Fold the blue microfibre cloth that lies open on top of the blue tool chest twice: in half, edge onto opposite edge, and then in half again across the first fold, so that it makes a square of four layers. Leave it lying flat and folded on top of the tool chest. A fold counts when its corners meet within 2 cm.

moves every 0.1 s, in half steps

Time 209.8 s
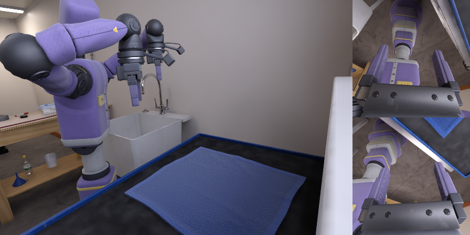C515 R475526378500600500513500401068e433494344 L483516443500600501513501401068e454478491

R497498502 L497500502
R497504502e507512500 L497504502e510520497
R497518502e516540500 L497518502e520550498
R499534503e518560499 L498536504e524574498
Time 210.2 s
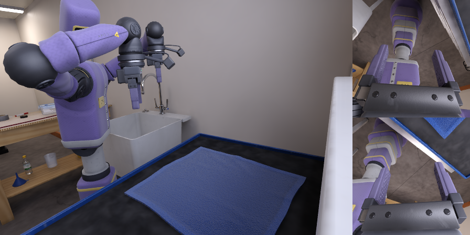C515 R474529378500600500513500401068e434499344 L483519443500600501513501401068e456483491

R499546503e516568500 L499548503e526586497
R497550502e513566499 L497550502e523582496
R496540500e510554501 L495540503e516566495
R495536503e510550501 L495536503e512560493
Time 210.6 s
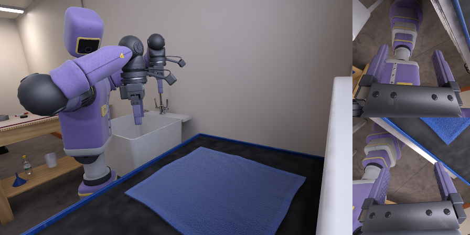C515 R475539378500600500513500401068e436513343 L483529443500600501513501401068e461500491

R495534503e514552504 L495534503e513562490
R497524502e516548504 L497524502e513556486
Le506528490
hold
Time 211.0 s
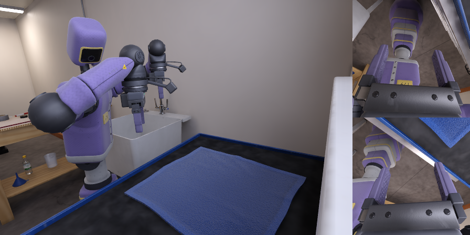C515 R475544378500600500513500401068e438522344 L484533443500600501513501401068e463510489

hold
hold
hold
R498512485500488500497 L516518479498510492497e500498488
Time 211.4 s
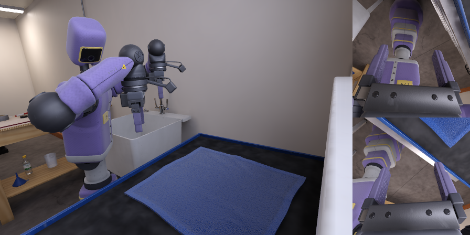C515 R475544378500600500514500401068e438522344 L484533443501600500512500401068e463510489

R498522469500478500494 L535536457494522482494e502496476
R497526463500474500500 L540542449495526480500e502496471
R495526464499472498497 L540542449494526478497e504502470
R496528465499472498500 L541540451494528478500
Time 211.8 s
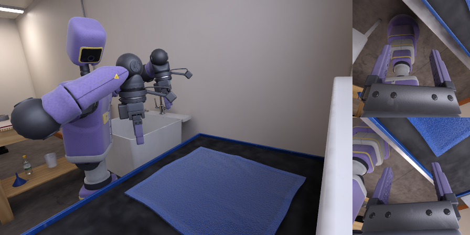C515 R474550369500600500534500406059e431524341 L493543431515599496492497400059e463509484

R497526467498474501496 L542540453494528478496
R498526464498474501500 L544542452493526479500
R498526464499474498497 L543542450493526479497
R498526464499474498500 L540540449494526478500
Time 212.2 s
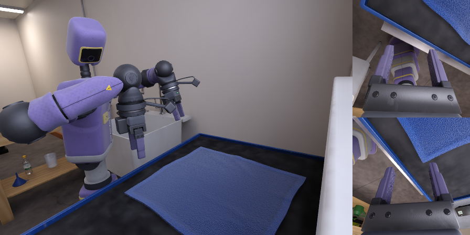C515 R475557361500600500552500415052e425525340 L504552420528595487472495404052e465515477

R496526465500472500497 L541540451494526478497
R496526465500472500500 L541542451494528478500
R498526464498474501497 L541542451494528478497
R498524464497474499500 L541540451494526478500
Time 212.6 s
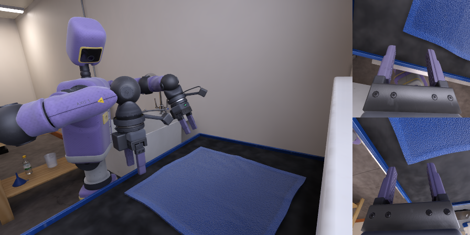C515 R475563352500600500569500427046e421526340 L513562409538589477452498412046e465522469

R497522467499476498500 L539538455495524480500
R496514481500484500500 L522522474496516486500
hold
L497498502
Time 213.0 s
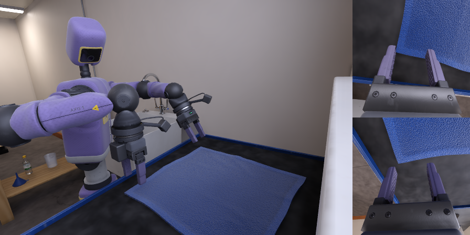C515 R475566348500600500575500434046e419526340 L518566403543586472444500417046e463526462

hold
hold
hold
hold
L494498506
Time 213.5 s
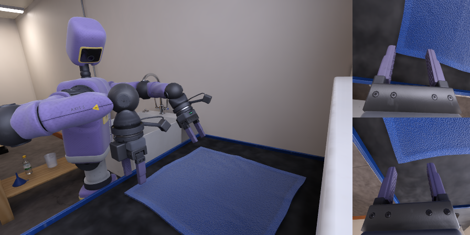C515 R475566348500600500575500434046e419526340 L518566403543586472444500417046e463526462

R496496505 L491496508
hold
hold
hold
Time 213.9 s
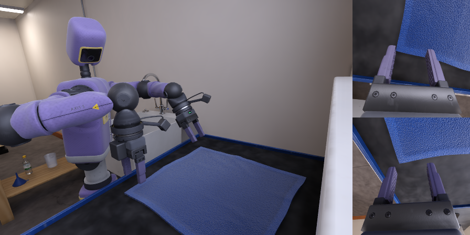C515 R475565349500600500575500434046e419526340 L518566404543586472444500417046e464526463

R496520500 L493520500499500503500
R495540499 L491540501499502503500
R496544498 L491542501501502502500
R498538501 L494536501
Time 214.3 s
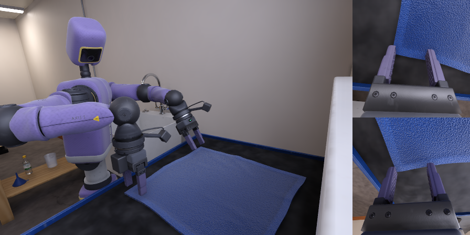C515 R474572348500600500575500434046e419526339 L517572403541587471443500418046e463530462

R497528502 L495528503
R497518502499500498491 L493518504500500500491
R502510499 L491510501
R506506494500500500490 L491510496500500500490
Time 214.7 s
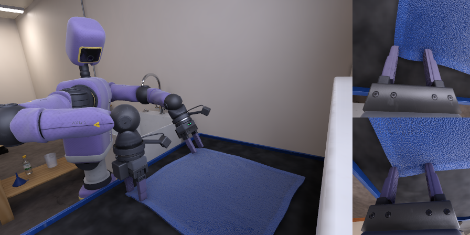C515 R475576348501600499575499434037e419526339 L516576402542586471443500418036e463532461

R508506493501500502490 L492510493501500502490
R509506492501500502490 L491510492501500502490
R507506492500500500490 L491510492501500502490
R505506493500500500490 L491510492501500502490
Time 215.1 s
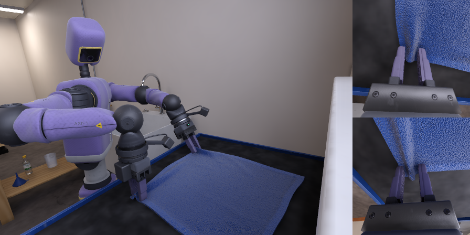C515 R477576346500600500575500434017e421526340 L515576401542586471443500418016e462532460

R506506494500500500490 L492510493501500502491
R504506495498500501492 L492510493501500502492
R501506497498500501494 L495510499501500502495
R499506498
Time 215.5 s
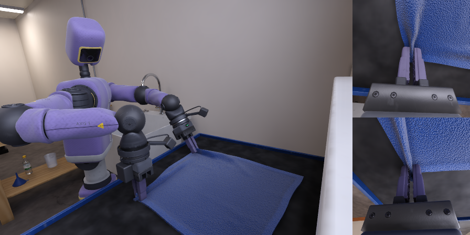C515 R478577345500600500575500434005e422526340 L514576399541586471443500418005e462532458

hold
hold
hold
R497506499500500500490
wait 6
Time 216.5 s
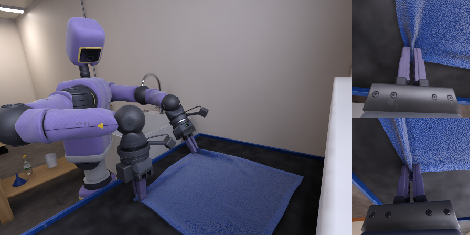C515 R478576345500600500576500434005e422526340 L514576399541586471443500418005e462532459

Re503488501 Le498506497
Le498498497
Re503486501 Le498500497
hold
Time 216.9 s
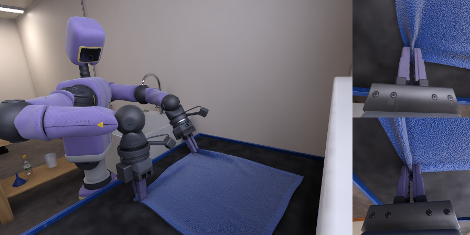C515 R478576345500600500576500434005e422524340 L514576399541586471443500418005e462531459

Re505486501 Le498508497
hold
R497504499e506484503
Re506478503
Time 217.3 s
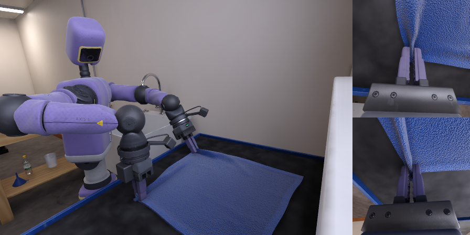C515 R478577345500600500575500434005e422520340 L514576399541586471443500418005e462532459

R496492500497498499500 L495498503501498502500
R495468503496496498500 L494474506501496502500
R492446507496496498500e490476503 L492452509499494503500
R486436512495494496500e489476504 L484440516499494503500
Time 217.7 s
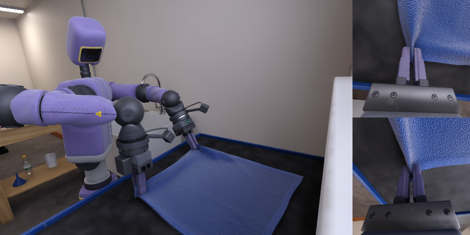C515 R478571345501600498577498436005e421515341 L514571399541587472445499416005e463529460

R483432519494492494500e486480504 L478434522499492505500e505460516
R481424523494488494500 L472428528500488507500e503454521
R478422526493486492500 L464424534500484507500
R474424531492486491500 L458424540498484508500
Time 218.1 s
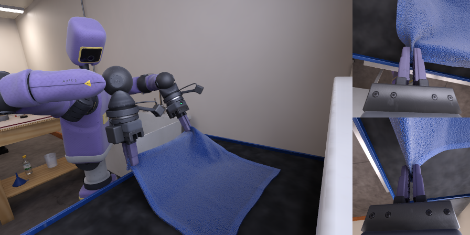C515 R474555350507600494581491443005e415509342 L509555405539589475453496412005e464519467

R468436537491486492500 L455434547498486508500
R466452541492488493500 L451452551498486508500
R465468543494488494500 L448468553500486507500
R465478543494488494500 L446480554501488509500
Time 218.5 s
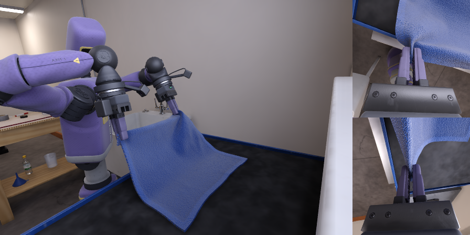C515 R467543358514598488586482452005e408505344 L498544415537590478463492407005e464513479

R472488535497490495500 L457488541500490507500
R485496518498496497500 L478496522
hold
hold
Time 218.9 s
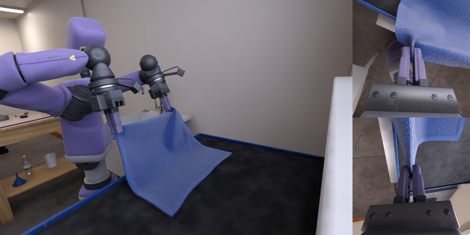C515 R464542363517598487587479455005e406504345 L493543421535591479467491406005e464512484

R498498501 L498498501
R497498502500498500500
hold
hold
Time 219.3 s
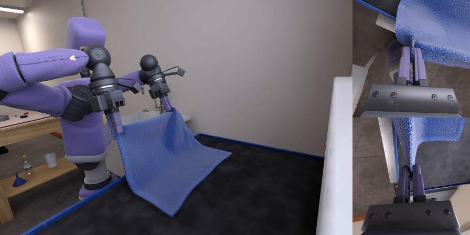C515 R464542362516598487587480456005e406505345 L493543420535591479467491406005e464512484

hold
hold
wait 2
R501518490503508501500 L515522482e502504476
R507536475505514504500 L533542460e504516451
